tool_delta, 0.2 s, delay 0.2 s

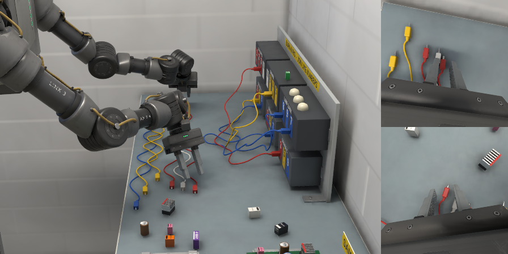R -7 752 1360, 29 84 -47, -85 0 -52, 37. L -39 752 2013, 3 81 58, 100 0 -6, 23. Base. Camera 813, -1 41 91, 100 2 0

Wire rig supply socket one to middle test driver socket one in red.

R493498510500500500500 L478505500503500496500 B500500500
